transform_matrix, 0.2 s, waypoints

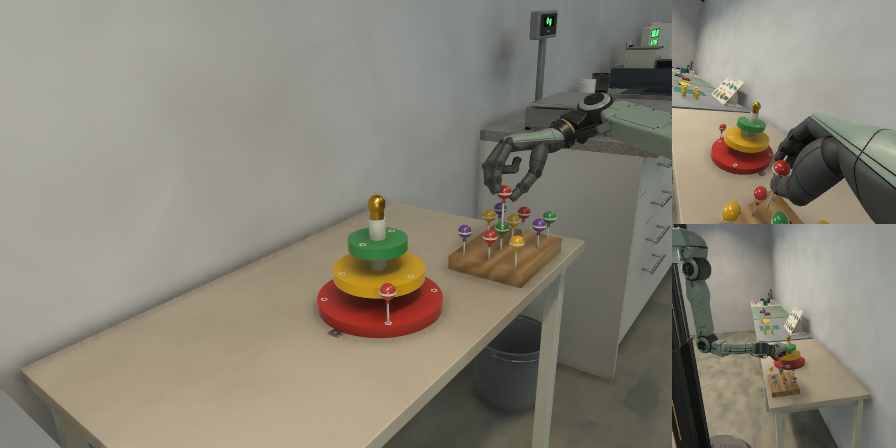R 473 119 187, 0 54 -84, 65 64 41, 20, tips 20 36 148, 31 75 150, 8 76 150, -14 50 68. Camera -224 1068 547, 76 -55 -35, -60 -80 -6
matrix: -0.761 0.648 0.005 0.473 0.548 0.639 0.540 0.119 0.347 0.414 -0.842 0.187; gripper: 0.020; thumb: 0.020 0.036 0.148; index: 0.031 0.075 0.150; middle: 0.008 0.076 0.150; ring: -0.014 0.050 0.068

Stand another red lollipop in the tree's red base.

matrix: -0.766 0.643 0.000 0.505 0.541 0.645 0.540 0.157 0.347 0.414 -0.842 0.199; gripper: 0.005; thumb: 0.021 0.049 0.145; index: 0.030 0.068 0.148; middle: 0.008 0.069 0.148; ring: -0.014 0.052 0.068
